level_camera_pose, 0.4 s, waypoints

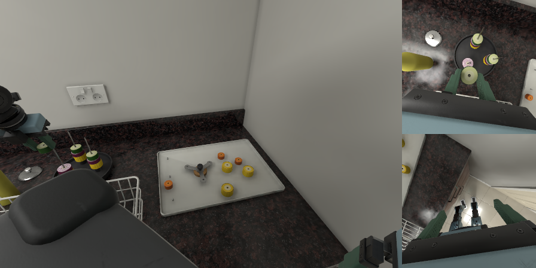R 238 278 58, 10 98 14, 82 0 -57, 110. L -499 347 449, -8 93 35, 98 0 21, 37. Base. Head 35 34. Camera 554, 0 56 83, 100 0 0
R559569265510598514582500443110 L375587362492593535598500521037 B500500500 E500500

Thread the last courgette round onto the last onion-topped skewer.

L373587369492593535598500521027
